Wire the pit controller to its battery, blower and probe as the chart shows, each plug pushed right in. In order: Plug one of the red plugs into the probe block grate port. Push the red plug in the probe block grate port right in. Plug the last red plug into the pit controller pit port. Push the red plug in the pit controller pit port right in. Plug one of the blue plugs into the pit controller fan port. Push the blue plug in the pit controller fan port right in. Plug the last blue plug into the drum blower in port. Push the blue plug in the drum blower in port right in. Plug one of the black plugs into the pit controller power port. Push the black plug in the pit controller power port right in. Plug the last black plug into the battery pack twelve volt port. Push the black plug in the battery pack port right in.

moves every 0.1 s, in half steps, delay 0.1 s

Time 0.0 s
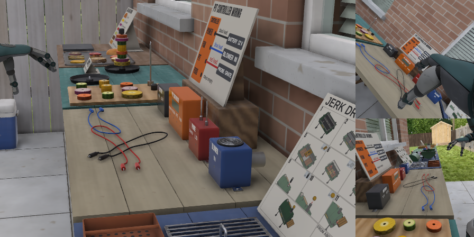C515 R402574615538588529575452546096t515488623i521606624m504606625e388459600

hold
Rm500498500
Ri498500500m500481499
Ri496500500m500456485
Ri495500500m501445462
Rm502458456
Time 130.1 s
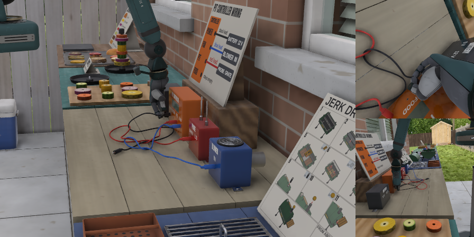C515 R489622694534579449477560577000t519539605i520553607m506544563e445485685

hold
hold
R513496506t501516491i503484489
R509498503500500500500t500506497i501495495m500500504
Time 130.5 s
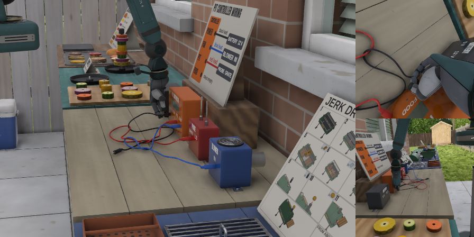C515 R489622694533579449477560577000t519539605i520553607m506544563e444485685

R504498501t499494501i499508499m500499509
R500500500t499491501i498513500m500500508
Rt498489502i498513501m500500506
R496500501t499491501i498508501m500500504
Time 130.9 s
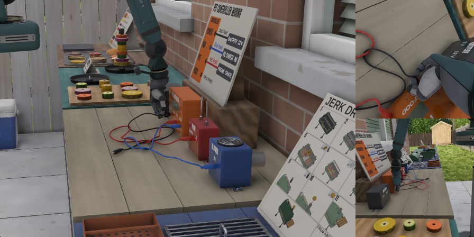C515 R489622694534579449477560577006t518533606i518563607m506544571e444484685

R488492502t499496500i499502500
R479480506t500499500i500499500
R460464501503508495500
R448450491508518488500
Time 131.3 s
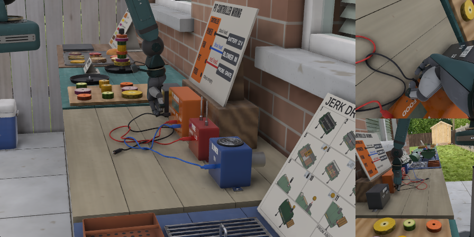C515 R486619695534579449478559577013t517527606i517567607m506543574e443482686

R449456474510526488500
R461470460510532490500
R475486452510534490500
R482494444510536490500
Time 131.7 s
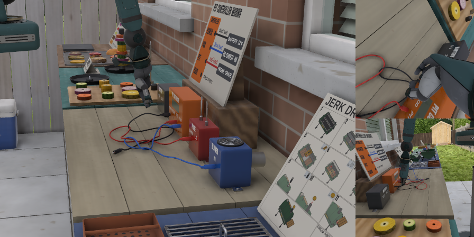C515 R476611689530580448500554584013t517527606i518566608m506543574e438470683

R483498440510536490500
R485500440510534490500
R488502441510534490500
R488502441510536490500
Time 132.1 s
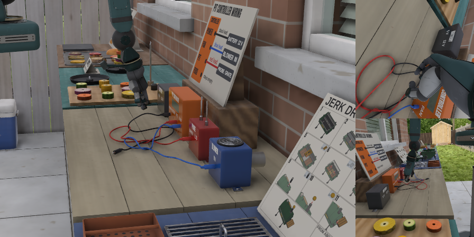C515 R472611677522582448526547585013t517527606i518566608m506543574e439467675

R487500439510536490500
R485500440510534490500
R486500442510534490500
R486502442510534490500
